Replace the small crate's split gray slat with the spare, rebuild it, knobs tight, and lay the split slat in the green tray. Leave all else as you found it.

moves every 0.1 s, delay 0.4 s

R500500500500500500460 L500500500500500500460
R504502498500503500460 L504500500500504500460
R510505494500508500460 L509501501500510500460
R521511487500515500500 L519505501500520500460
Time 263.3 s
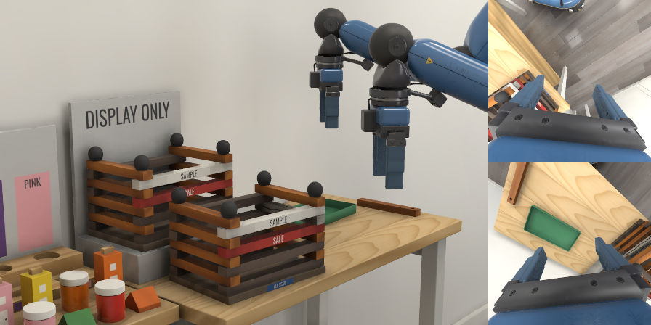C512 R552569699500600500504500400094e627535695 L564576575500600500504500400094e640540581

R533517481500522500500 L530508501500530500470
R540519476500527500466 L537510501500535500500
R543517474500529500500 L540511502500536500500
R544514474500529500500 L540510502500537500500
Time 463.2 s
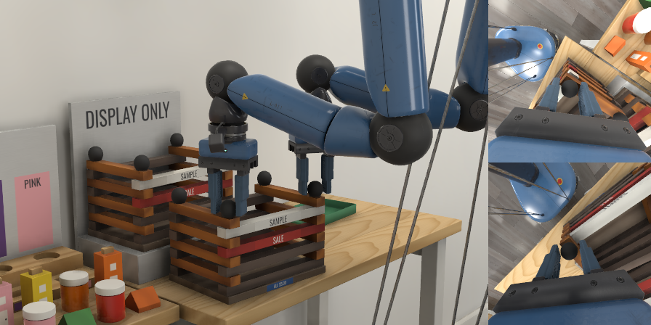C512 R537591620500600500403500475038e614550628 L495591582500600501407500537038e562549542

R500500500500442500500 L500500500500441499500
R500499500500442500500 L500500500500441499500
R500499500500441500500 L500500500500441500500
R500500500500441500500 L500500500500442500500
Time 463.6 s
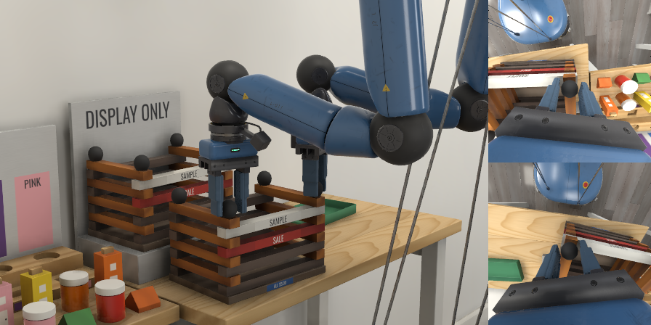C512 R537591620500600500470500405038e614550628 L495591582499600500419500442038e562549541

R500500500500441500500 L501500500500441500500
R500500500500441500500 L501499500500441500500
R500500500500441500500 L500499500500442500500
R500500500500441501500 L500500500500441500500
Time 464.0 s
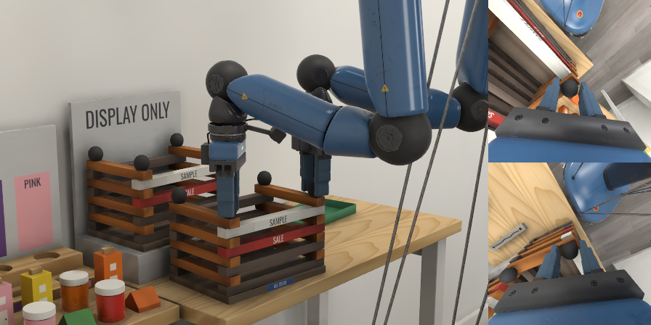C512 R537591620500600500555500417038e614550628 L495591582500600500495500400038e562549542

R500500500500442501500 L500500500500441500500
R500499500500442500500 L500500500500441500500
R500499500500441500500 L500500500500441500500
R500500500500442500500 L500500500500442500500
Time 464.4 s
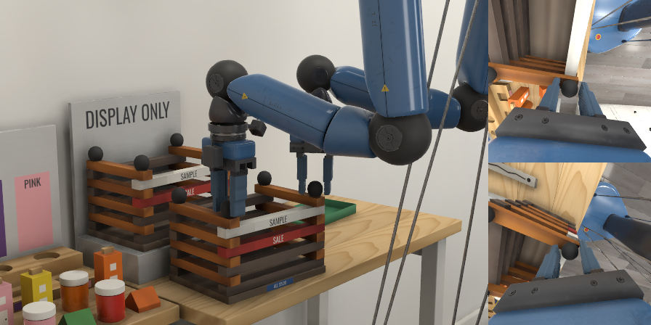C512 R537591620500600500598500480038e614550628 L495591582500600500566500425038e562549542

R500500500500446500500 L500500500500447500500
R500500500500452500461 L500500500500453500462
R500500500500466501500 L500499500500466500500
R500500500500480501500 L501499500500480500500
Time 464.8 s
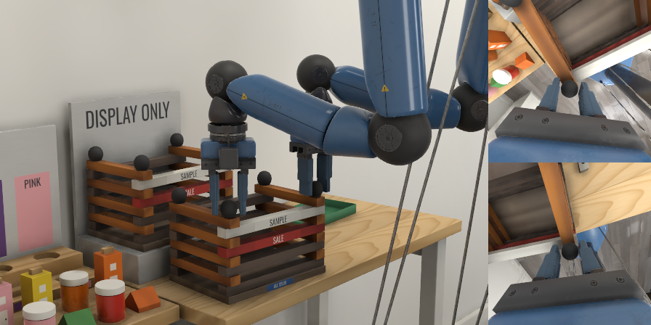C512 R537591620500600500570500572038e614550628 L495591582500600500599500516038e562549542

R501500500500491500500 L501500500500491500500
hold
hold
hold
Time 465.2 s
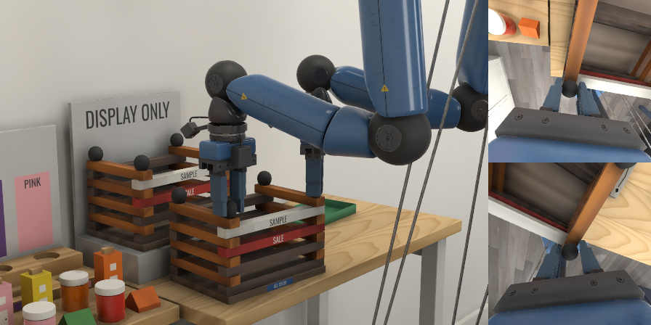C512 R537591620500600500515501599036e614550628 L495591582500600500571500570029e562549542

hold
R500499500500515500500 L500500500500515500500
R500499500500531500500 L500500500500531500500
R500499500500545500500 L500500500500544500500
R500499500500554500500 L500500500500553500500
R500499499500557499500 L500500500500558500500
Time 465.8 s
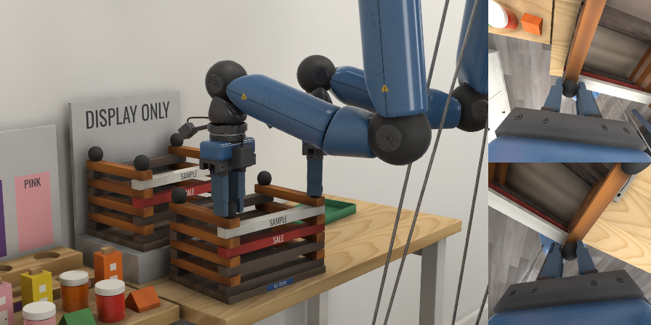C512 R537591620500600499510501599028e614550628 L495591582500600500568500573029e562549542

R500500499500558499500 L500500500500558500500
R500500499500558500500 L500500500500558500500
R500500499500558500500 L500500500500559500500
R500500499500558500500 L500500500500559500500
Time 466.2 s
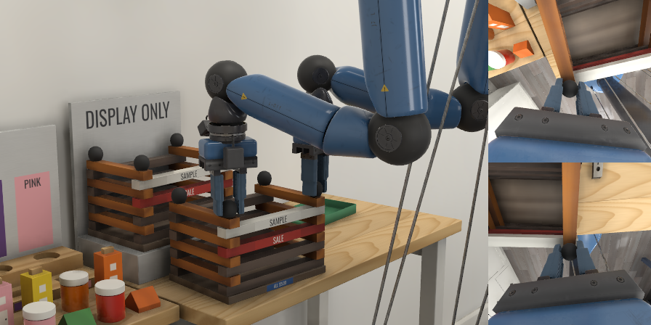C512 R537591620499600500568501574028e615550628 L495591582500600500598500519029e562549542

R499500499500559500500 L500500500500558500500
R499500499500559500500 L500500500500558500500
R499500499500558500500 L500500500500559500500
R499500499500558500500 L500500500500558500500
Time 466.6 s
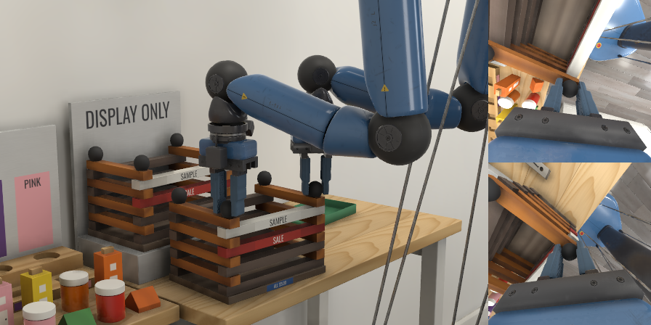C512 R537591620500600500600500495028e615550628 L495591582500600500577500436029e562549542

R499500499500558500500 L500500500500558500500
R498500500499558500500 L500500500500558500500
R498500500499559500500 L500500500500559499500
R498500500500559500500 L500500500500559499500
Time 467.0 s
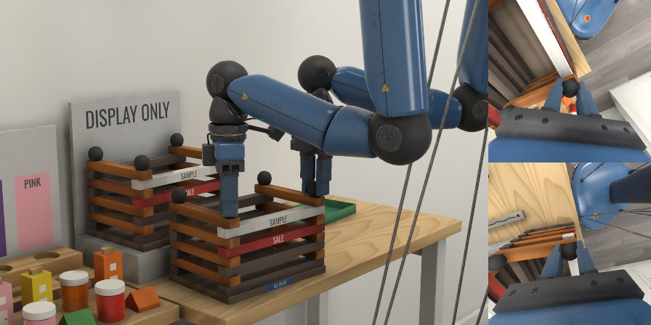C512 R537592620500600501559501419028e615550628 L495591582500600499499499400029e562549542

R498500500500558500500 L500500500500558500500
R499500500500558500500 L500500500500558500500
R499500500500559500500 L500500500500558500500
R499500501500559500500 L500500500500558500500
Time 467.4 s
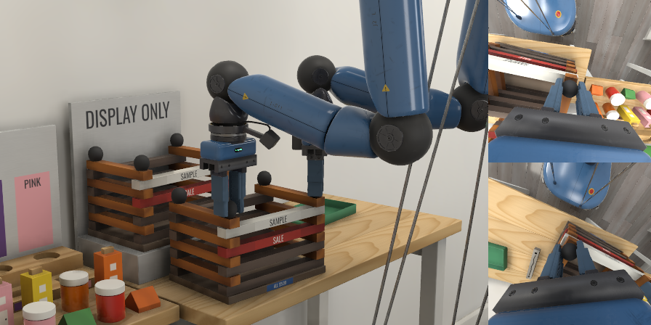C512 R537592620501600500474500403028e614550628 L495591582500600500422500438029e562549542

R499500501500558500500 L500500500500559500500
R499500501500558500500 L500500500500559500500
R499500501500558500500 L501500500500558500500
R500500501500559500500 L501500500500558500500
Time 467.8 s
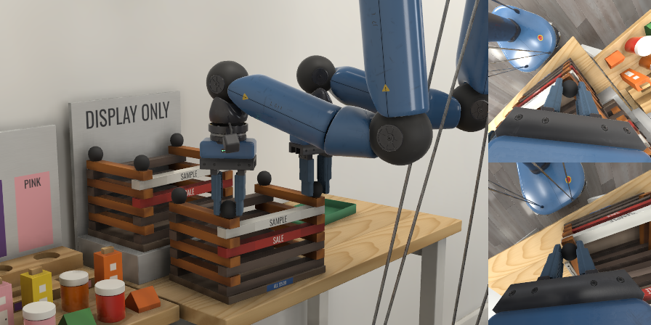C512 R537592619501600500409501459028e614550628 L495591582500600500402500521029e562549542

R500500501500557500500 L501500500500557500500
R500500500500549500500 L501500500500549500500
R500500500500536500510 L501500500500536500510
R500500500500515500500 L500500500500515500500
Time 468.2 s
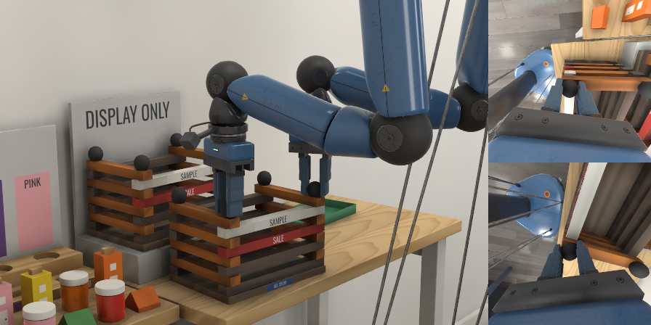C512 R537592619500600500410500544028e614550628 L495591582500600500455500589029e562549542

R500500500500493500500 L500500500500493500500
R500500500500473500500 L500500500500473500500
R500499500500459500500 L501500500500459500500
R501499500500449500500 L500500500500449500500
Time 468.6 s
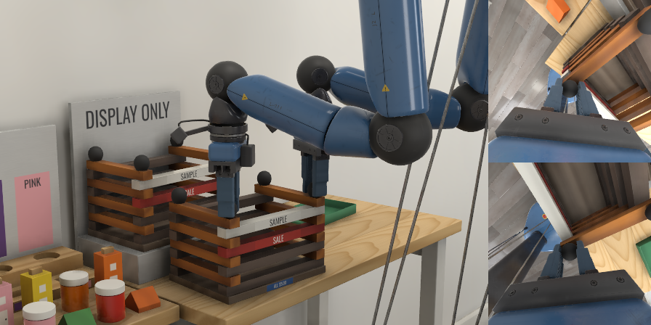C512 R537592620500600500463500593028e614550628 L495591582500600500525500597029e562549542

R501500500500444500500 L500500500500444500500
R500500500500442500500 L500499500500442500500
R500500500500441500500 L500499500500441500500
R500500500500441500500 L500500500500441500500
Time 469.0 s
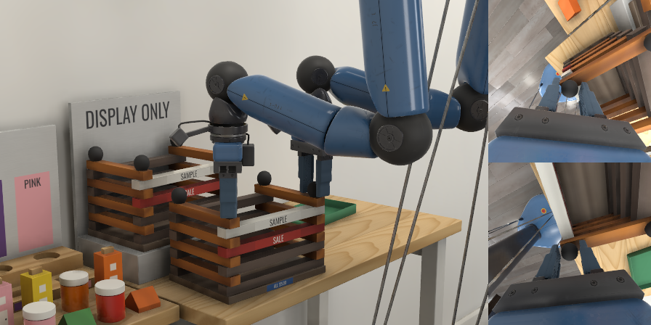C512 R536592620500600500434500575038e614550628 L495592582500600500492500600039e562549542

R500500500500441500500 L500500500500441500500
R500499500500441500500 L500500500500441500500
R500499500500442500500 L500500500500442500500
R500500500500442500500 L500500500500442500500
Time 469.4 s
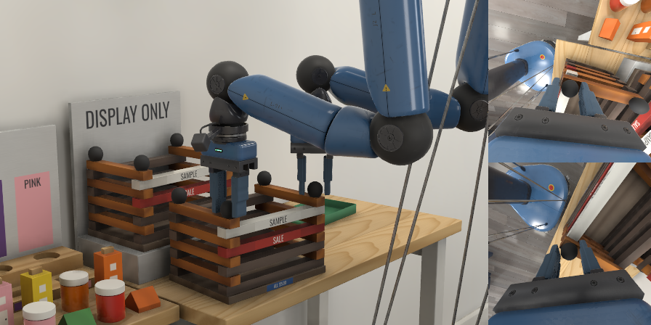C512 R537592620500600500400500497038e614550628 L495591582500600500418500558039e562549542

R500500500500442500500 L500500500500442500500
R501500500500441500500 L500499500500441500500
R501499500500441500500 L500499500500441500500
R500499500500442500500 L500500500500442500500
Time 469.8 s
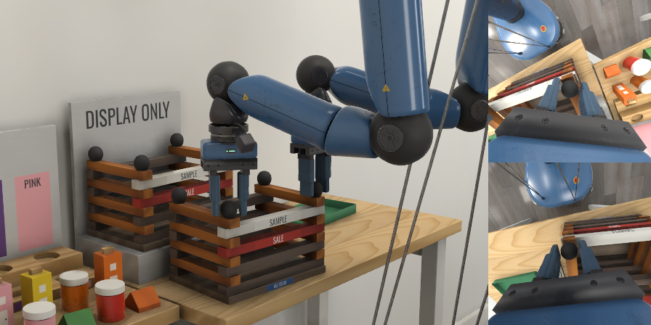C512 R537591620500600500439500420038e614550628 L495592582499600500404499472039e562549541

R500500500500441500500 L500500500500441500500
R500500500500441500500 L500500500501441500500
R500500500500442500500 L500500500501442500500
R500499500500446501500 L501500500500446500500
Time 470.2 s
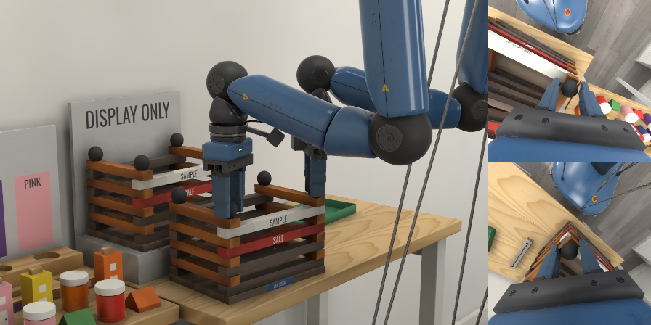C512 R537591620500600500524500403038e614550628 L495591582500600500461499408039e562549542

R500499500500453501462 L500499500500453500461
R500500500500467500500 L500499500500467500500
R500500500500480500500 L500500500500480500500
R500500500500491500500 L500500500500491500500
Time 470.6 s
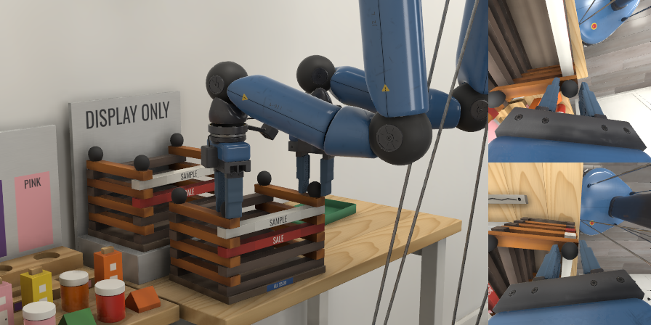C512 R537591620500600500590500457038e614550628 L495592582500600500547500412039e562549542

hold
L500500500500500500500
hold
hold
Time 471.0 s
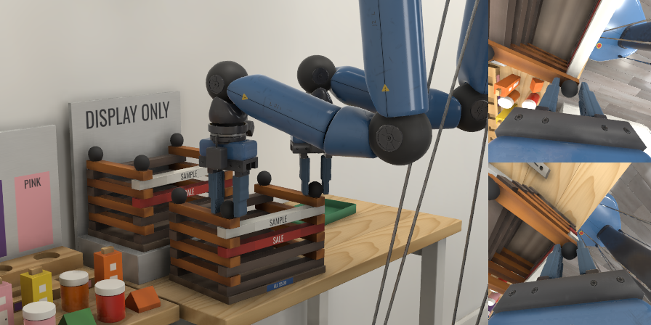C512 R537591620500600500600500506029e614550628 L495591582500600500584500445039e562549542

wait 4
L500501500
hold
hold
R499500500500514500500 L500501500500515500500
R499500500500531500500 L500501500500531500500
R500500500500544500500 L500501500500544500500
R500500500500553500500 L500501500500554500500
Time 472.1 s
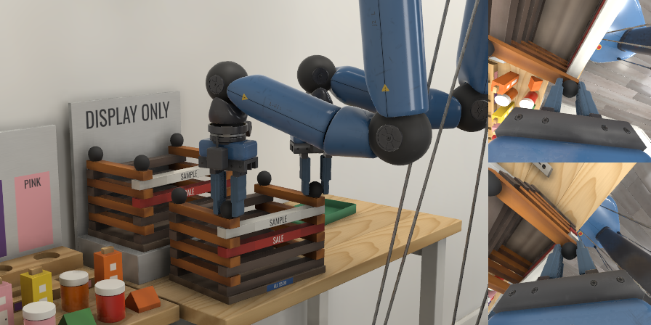C512 R537591620500600500599500511028e614550628 L495592582500600500586500450028e562549542

R500500500500557500500 L500501500500558500500
R500500500500558500500 L500501500500558500500
R500500500500559500500 L500501500500559500500
R500500500500558500500 L500501500500559500500
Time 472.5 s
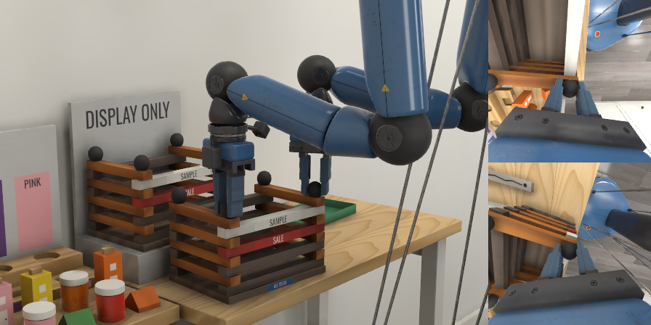C512 R537591620500600500592500460028e614550628 L495592582500600500550500414028e562549542

R500500500500558500500 L500501500500559500500
R500500500500558500500 L500501500500559500500
R500500500500559500500 L500501500500559500500
R500500500500559500500 L500501500500558500500
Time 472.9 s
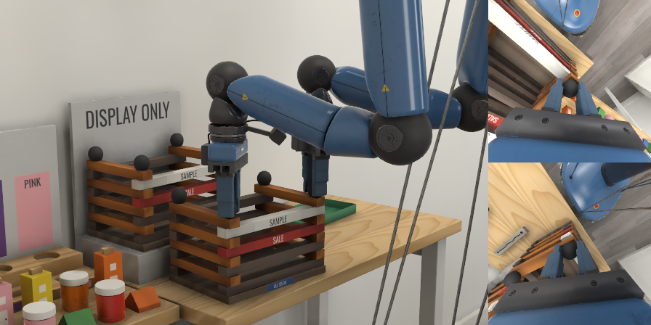C512 R537591620500600500528500404028e614550628 L495592582500600500465500406028e562549542

R500500499500558500500 L500501500500558500500
R500500499500559500500 L500501500500559500500
R499500500499559500500 L500501500500559500500
R499500500499559500500 L500501500500559500500
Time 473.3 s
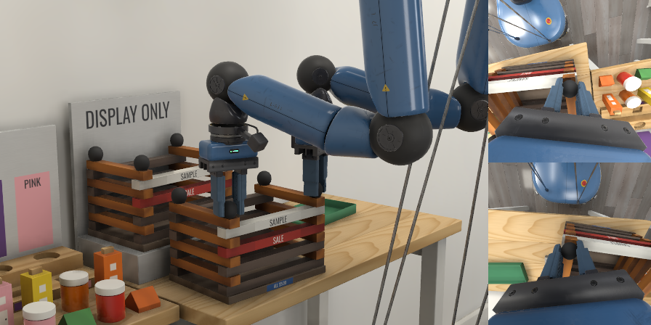C512 R537592620500600500443500417028e614550628 L495592582499600500405500467028e562549542

R500500500500559500500 L500501500500559500500
R500500500501559500500 L500501500500559500500
R500500500500559500500 L500501500500559500500
R500500500500558500500 L500501500500557500500
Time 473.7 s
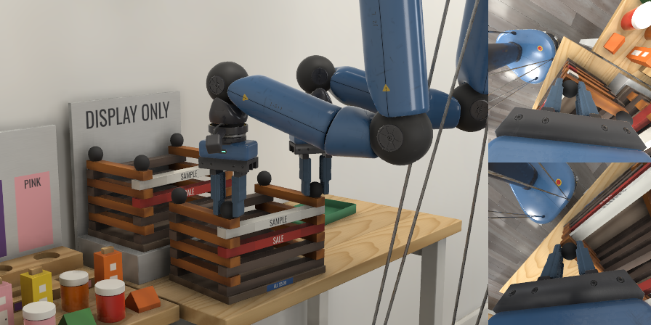C512 R537592620501600500400501491028e614550628 L495592582500600500415500552028e562549542

R500500500500549500500 L500501500500549500500
R500500500500538500500 L500501500500538500500
R500500500500522500500 L500501500500522500500
R500500500500508500500
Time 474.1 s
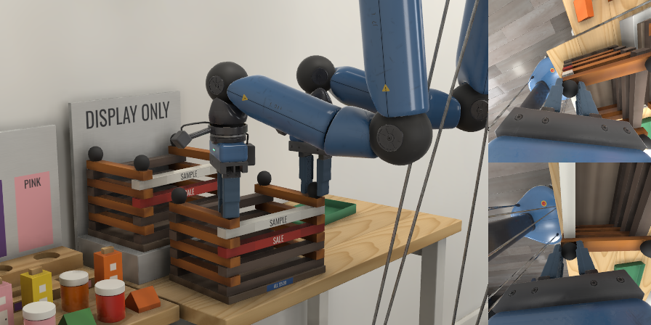C512 R537592620500600500430500571028e614550628 L495592582500600500486500599028e562549542

hold
hold
L500501500500495500510
L500501500500487500500
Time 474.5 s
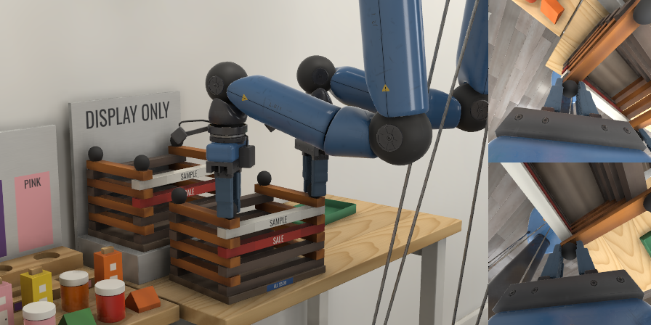C512 R537592620500600500467500594027e614550628 L495592582500600500530500595028e562549542

L500501500500474500500
L500501500500462500500
L500501500500453500500
L500500500500449500500
